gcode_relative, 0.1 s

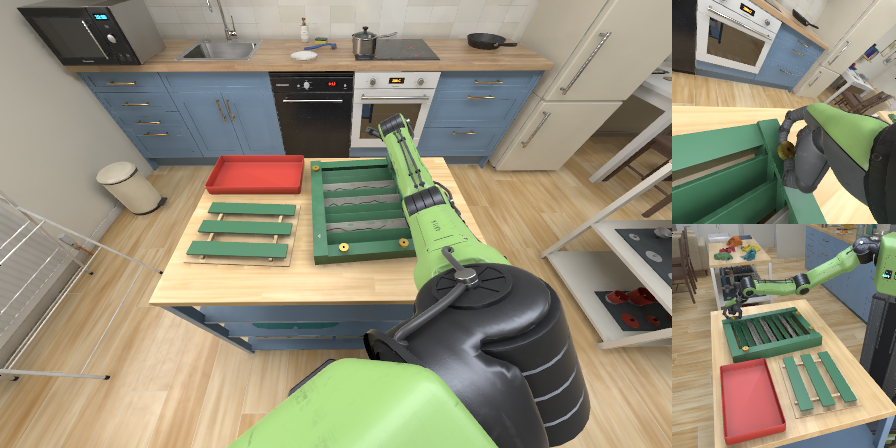R 552 -624 52, 0 0 -100, 20 -98 0, 4, tips 7 33 106, 27 61 108, 6 44 71, -10 41 64. Base. Head -35 52. Camera 112 -43 585, 51 -35 -79, -57 -82 0

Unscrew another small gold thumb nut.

G91 G1 X0.0 Y0.0 Z0.0 A0.0 B0.0 C0.0 S6.1
M100 (thumb) -2.5 -2.1 0.4
M100 (index) 2.1 2.2 0.3
